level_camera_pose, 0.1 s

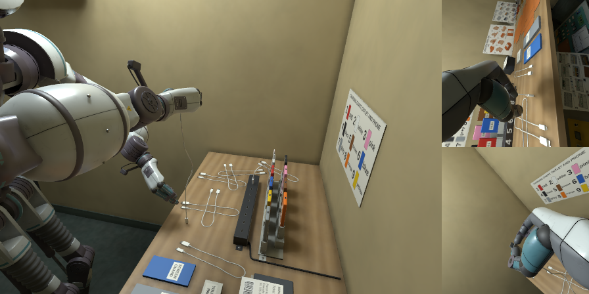R -122 211 776, -23 27 94, 97 1 24, 3, tips 25 41 134, 27 71 136, 9 56 79. L -174 619 811, 64 77 8, -32 16 93, 10, tips 22 -36 153, 23 -80 155, 8 -54 93. Base. Camera 718, 1 44 90, 100 -2 0
R469553444477527594597501524003t500500500i500500500m500500500 L456655453564577508468516593010t500500500i500500500m500500500 B500500500

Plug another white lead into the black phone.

R470553444477527594597501524000t501508497i501493496 L457655453564577508468516593011t500501500i500499500
